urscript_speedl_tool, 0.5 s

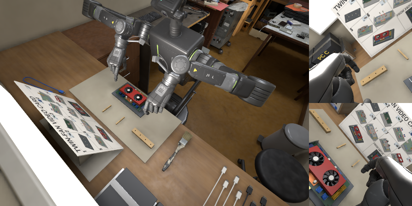R -135 585 609, 0 100 0, -37 0 -93, 57, tips 15 -3 124, 15 96 125, 7 44 74, -10 40 66, -21 39 59. L 45 552 372, 0 100 0, 66 0 75, 42, tips 15 -8 118, 15 -86 119, 7 -43 74, -10 -40 66, -21 -39 60. Base. Camera 1531, 7 81 58, 100 -9 0

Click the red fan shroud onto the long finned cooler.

halt
